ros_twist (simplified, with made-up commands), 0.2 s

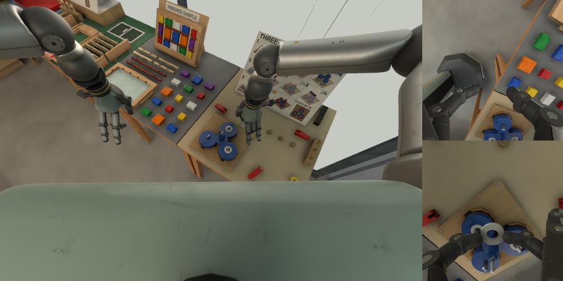R 471 -149 131, 4 -1 -100, -93 -36 -3, 25, tips 0 -22 129, 23 86 142, 0 20 130, -23 82 143. L 447 310 223, 0 0 -100, 97 -22 0, 39, tips 0 29 145, 23 -102 129, 0 -27 146, -23 -102 129. Base. Camera 117 0 722, 42 0 -91, -1 -100 0

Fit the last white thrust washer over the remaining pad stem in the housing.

right_twist: {linear: {x: -0.006, y: 0.243, z: 0.025}, angular: {x: 0.05, y: -0.03, z: -0.47}}
right_gripper: {position: 0.010}
right_thumb: {thumb_x: 0.000, thumb_y: 0.000, thumb_z: 0.000}
right_index: {index_x: 0.000, index_y: 0.000, index_z: 0.000}
right_middle: {middle_x: 0.000, middle_y: 0.000, middle_z: 0.000}
right_ring: {ring_x: 0.000, ring_y: 0.000, ring_z: 0.000}
left_twist: {linear: {x: 0.000, y: 0.002, z: -0.001}, angular: {x: 0.00, y: 0.00, z: 0.00}}
left_gripper: {position: 0.039}
left_thumb: {thumb_x: 0.000, thumb_y: 0.000, thumb_z: 0.000}
left_index: {index_x: 0.000, index_y: 0.000, index_z: 0.000}
left_middle: {middle_x: 0.000, middle_y: 0.000, middle_z: 0.000}
left_ring: {ring_x: 0.000, ring_y: 0.000, ring_z: 0.000}
cmd_vel: {linear: {x: 0.000, y: 0.000}, angular: {z: 0.00}}
